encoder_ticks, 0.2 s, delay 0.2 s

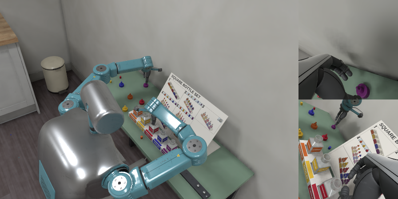R joints 121 18 -90 111 74 -73 68, 478 39 126, 0 0 -100, 86 50 0, 11, tips 18 28 106, 17 65 108, 7 43 74. L joints 109 37 -94 53 58 -83 77, 698 432 65, 0 -1 -100, -50 -86 1, 47, tips 15 -16 124, 23 -78 125, 6 -78 125. Torso joints 198. Base. Camera -148 -657 1092, 47 58 -66, 81 -59 6
3425,2256,1027,3315,2890,1214,2824,11,18,28,106,17,65,108,7,43,74,3287,2471,976,2657,2713,1099,2929,47,15,-16,124,23,-78,125,6,-78,125,198,0,0,2048

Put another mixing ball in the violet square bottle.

3435,2442,1039,3429,2931,1222,2749,12,18,29,106,18,66,108,7,43,74,3285,2469,976,2653,2713,1100,2928,47,15,-15,124,23,-78,125,6,-77,125,199,0,0,2048
